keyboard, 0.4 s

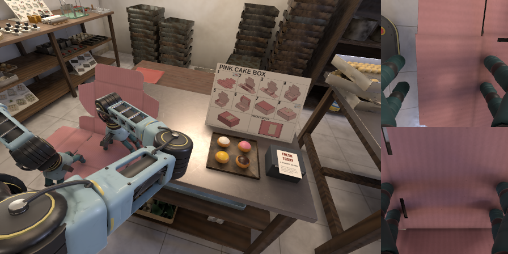R -234 582 509, 1 100 4, -97 0 25, 112, tips 19 -66 131, 19 67 131, -19 66 131, -19 -66 131. L -393 598 391, -9 93 35, 22 -33 92, 90, tips 19 53 131, 19 -53 131, -19 -53 131, -19 54 131. Base. Camera 1447, 5 66 75, 100 -8 0

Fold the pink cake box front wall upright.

R> w1 x9 L> d3 r39 w15 i1
